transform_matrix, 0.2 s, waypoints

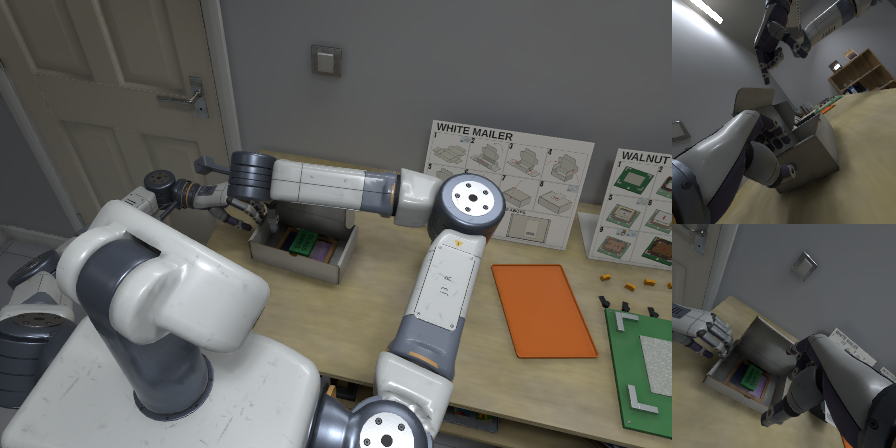R 514 39 222, 14 -2 -99, 98 -11 14, 68, tips 15 -10 123, 15 103 125, 6 44 74, -10 40 66, -21 39 59. L 584 152 69, 4 -76 -64, -3 64 -76, 30, tips 15 -24 124, 21 -69 126, 4 -70 125, -13 -70 122, -27 -72 109. Base. Camera -141 -211 894, 67 15 -72, 24 -97 2
right matrix: 0.108 0.984 0.143 0.514 0.994 -0.106 -0.020 0.039 -0.004 0.144 -0.990 0.222; gripper: 0.068; thumb: 0.015 -0.010 0.123; index: 0.015 0.103 0.125; middle: 0.006 0.044 0.074; ring: -0.010 0.040 0.066; little: -0.021 0.039 0.059
left matrix: -0.999 -0.028 0.038 0.584 -0.047 0.644 -0.763 0.152 -0.003 -0.764 -0.645 0.069; gripper: 0.030; thumb: 0.015 -0.024 0.124; index: 0.021 -0.069 0.126; middle: 0.004 -0.070 0.125; ring: -0.013 -0.070 0.122; little: -0.027 -0.072 0.109
base: 0.000 0.000 0.000

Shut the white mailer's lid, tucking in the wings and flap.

right matrix: 0.107 0.986 0.131 0.544 0.994 -0.106 -0.015 0.041 -0.001 0.132 -0.991 0.246; little: -0.022 0.039 0.060
left matrix: -0.999 -0.030 0.038 0.584 -0.048 0.646 -0.762 0.151 -0.002 -0.763 -0.646 0.058; thumb: 0.015 -0.024 0.125; middle: 0.004 -0.070 0.126
